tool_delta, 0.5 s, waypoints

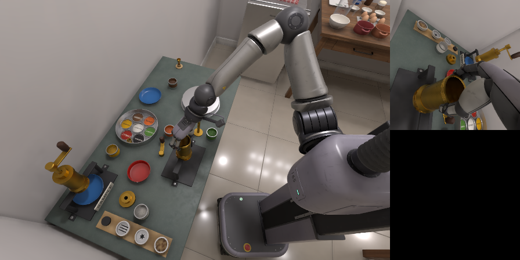R -25 610 331, 0 100 0, -79 0 -62, 46, tips 7 9 104, 21 67 105, 6 69 105, -8 36 47. Base. Camera 1652, 2 84 54, 100 -3 0

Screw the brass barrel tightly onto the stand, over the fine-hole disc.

R498500500500499527485t513522497i498492499m498488498r500500500 B500500500
